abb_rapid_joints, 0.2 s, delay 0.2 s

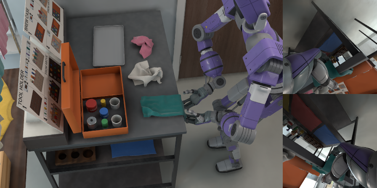R joints 56 22 -117 93 -58 -79 -59, 361 6 762, 88 28 37, 33 18 -93, 71, tips 15 5 125, 21 91 126, 4 92 125, -13 91 122. L joints 54 41 -114 98 -70 -71 -50, 364 110 760, 88 -29 38, -34 18 92, 71, tips 15 -5 125, 21 -90 126, 4 -92 125, -12 -91 121. Torso joints 447. Base. Camera 709 1197 2507, -6 -58 -81, -99 13 -2
T_ROB_R: MoveAbsJ [55.6,22.1,-117.3,92.7,-57.5,-79.0,-58.8], vmax, fine, tool0;
T_ROB_R: g_MoveTo 71.5;
T_ROB_R: Set_thumb [15.1,4.9,125.1];
T_ROB_R: Set_index [20.8,90.7,126.2];
T_ROB_R: Set_middle [4.0,92.2,125.4];
T_ROB_R: Set_ring [-12.5,91.3,121.7];
T_ROB_L: MoveAbsJ [53.8,41.1,-114.3,97.8,-70.0,-71.1,-49.6], vmax, fine, tool0;
T_ROB_L: g_MoveTo 71.3;
T_ROB_L: Set_thumb [15.0,-4.7,125.4];
T_ROB_L: Set_index [20.8,-90.0,126.0];
T_ROB_L: Set_middle [3.8,-92.0,125.3];
T_ROB_L: Set_ring [-12.3,-90.7,121.5];
Set_torso [447.4];
Set_base [0.0,0.0,0.0];

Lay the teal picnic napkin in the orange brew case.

T_ROB_R: MoveAbsJ [55.9,23.7,-116.8,98.8,-55.2,-80.1,-63.4], vmax, fine, tool0;
T_ROB_R: g_MoveTo 61.2;
T_ROB_R: Set_thumb [15.2,9.7,124.2];
T_ROB_R: Set_index [21.1,83.8,125.1];
T_ROB_R: Set_middle [4.0,83.9,125.2];
T_ROB_R: Set_ring [-12.5,83.7,121.7];
T_ROB_L: MoveAbsJ [54.3,43.7,-114.2,104.3,-67.1,-70.5,-54.0], vmax, fine, tool0;
T_ROB_L: g_MoveTo 62.5;
T_ROB_L: Set_thumb [15.0,-8.6,124.4];
T_ROB_L: Set_index [20.8,-84.9,125.7];
T_ROB_L: Set_middle [3.8,-83.7,125.3];
T_ROB_L: Set_ring [-12.3,-84.8,121.5];
Set_base [0.0,-0.1,0.0];
